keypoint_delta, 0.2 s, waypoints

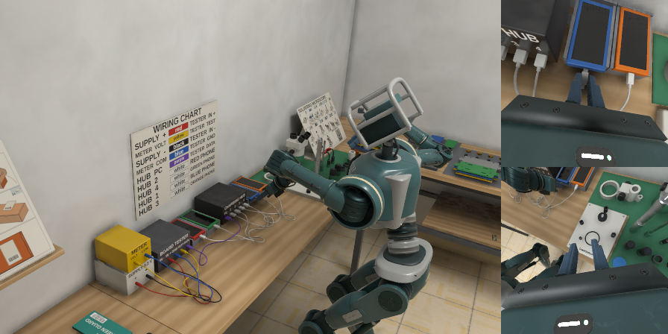R 491 828 2045, -67 74 -5, -7 1 100, 26. L 91 1044 1912, -57 74 36, 54 1 84, 12. Base. Camera 1087, 2 43 90, 100 -4 0

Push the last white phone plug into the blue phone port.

R500500500 L494501503494500490507500510
